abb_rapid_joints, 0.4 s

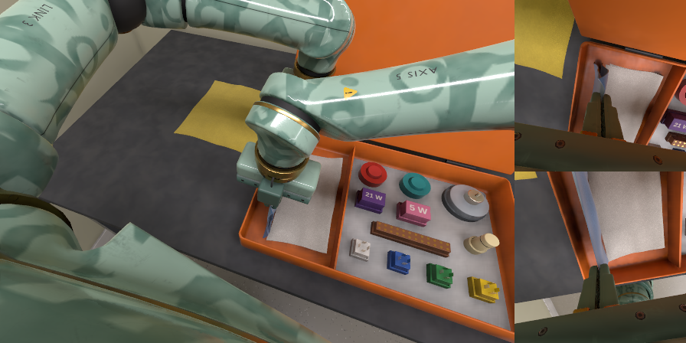R joints 112 -7 -107 104 -104 79 -103, 324 100 124, 0 4 -100, 16 -99 -4, 2. L joints 103 28 -103 94 122 -98 104, 509 128 123, -1 4 -100, 15 -99 -4, 2. Torso joints 292. Base. Head 29 57. Camera 146 33 514, 47 26 -84, 48 -88 0
T_ROB_R: MoveAbsJ [112.4,-7.3,-107.2,103.9,-104.4,78.8,-103.4], vmax, fine, tool0;
T_ROB_R: g_MoveTo 2.3;
T_ROB_L: MoveAbsJ [103.3,28.2,-102.8,93.9,122.3,-97.6,103.5], vmax, fine, tool0;
T_ROB_L: g_MoveTo 2.2;
Set_torso [292.1];
Set_base [0.0,0.0,0.0];
Set_head [28.6,57.3];

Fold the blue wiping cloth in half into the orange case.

T_ROB_R: MoveAbsJ [109.8,-0.9,-109.3,109.7,-108.0,73.8,-100.9], vmax, fine, tool0;
T_ROB_R: g_MoveTo 0.2;
T_ROB_L: MoveAbsJ [102.0,21.6,-104.7,88.8,121.9,-98.4,105.5], vmax, fine, tool0;
T_ROB_L: g_MoveTo 0.0;
Set_base [0.0,-0.2,0.0];
Set_head [28.5,57.3];
